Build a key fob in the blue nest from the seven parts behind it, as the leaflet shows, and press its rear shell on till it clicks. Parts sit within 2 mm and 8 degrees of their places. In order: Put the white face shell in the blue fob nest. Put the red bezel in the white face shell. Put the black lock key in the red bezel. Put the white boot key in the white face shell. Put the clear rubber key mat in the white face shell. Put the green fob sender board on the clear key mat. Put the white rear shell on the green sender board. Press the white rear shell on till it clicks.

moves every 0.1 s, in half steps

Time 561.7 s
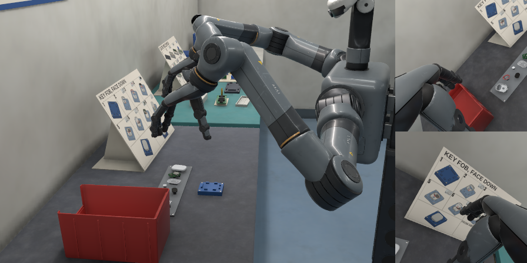C520 R484596622501600500409500542096t517487622i529606624m506607625r482607621e573560670 L489587504500600501591500459096t517513622i529394623m506393625r482393621e567600457

hold
R500496500 L500496500
R500490500e500490500 L500488500e500490500
R500478500e500478500 L500478500e500478500
R502468501e500466500 L502468501e502468501
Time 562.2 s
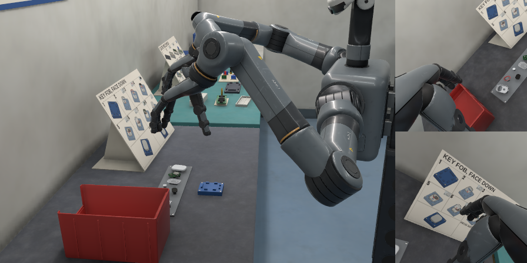C520 R484593622501600500409500542096t517487622i529606624m506607625r482607621e573558670 L489584504500600501591500459096t517513622i529394623m506393625r482393621e567597457

R502458501e500460500 L502460501e500460500
R500450500e501454498 L500450500e498454499
R500448500e501454498 L500448500e496452501
R500454500e500456500 L500454500e498456499
R500460500e500458500 L500458500e500458500
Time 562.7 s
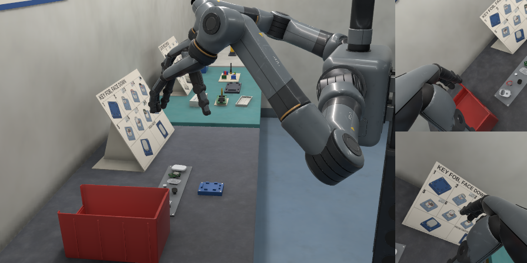C520 R484580622501600501409500542096t517487622i529606624m506607625r482607621e573546670 L489571504500600501591500459096t517513622i529394623m506393625r482393621e566585457

R500460500e500460500 L502460501e500460500
R500456500e500460500 L502458501e500460500
R502460501e500460500 L500460500e500460500
R502462501e500462500 L500462500e500460500
R500464500e500464500 L500464500e500462500
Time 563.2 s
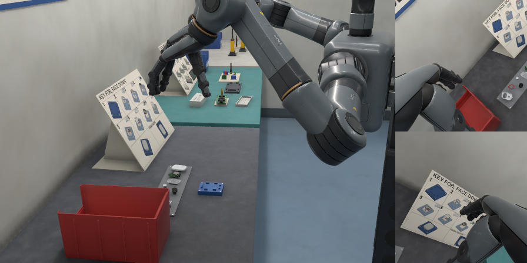C520 R484569622501600500409500542096t517487622i529606624m506607625r482607621e573535670 L489560504500600501591500459096t517513622i529394623m506393625r482393621e566575457

R500462500e500462500 L500462500e500464500
R500464500e500462500 L500462500e500462500
R500464500e500462500 L500464500e502464501
R500458500e500460500 L502460501e500460500
R500460500e500460500 L502460501e500460500
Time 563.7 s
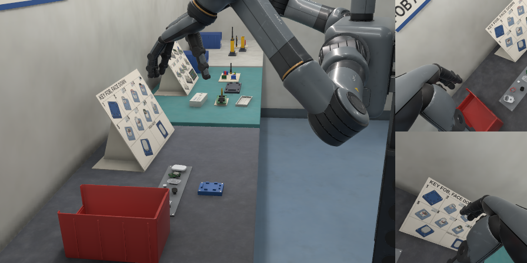C520 R484559622501600500409500542096t517487622i529606624m506607625r482607621e573525670 L489550504500600501591500459096t517513622i529394623m506393625r482393621e566564457

R502462501e500462500 L500462500e500462500
R502464501e499464502 L500464500e500464500
R500458500e500460500 L500458500e500458500
R500458500e500458500 L500458500e500458500
R500460500e500458500 L500460500e500460500
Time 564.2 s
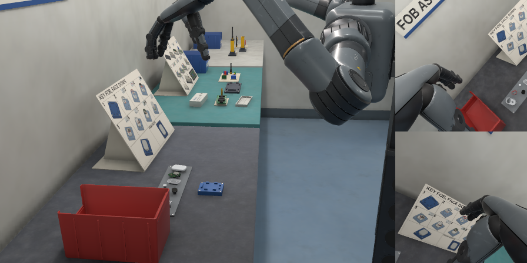C520 R484549622501600500409500542096t517487622i529606624m506607625r482607621e573514670 L489539503500600501591500459096t517513622i529394623m506393625r482393621e566554457

R500466500e499462502 L502464501e502464501
R500474500e499468502 L502474501e506470500
R500486500e499480502 L500486500e504482499
hold
hold
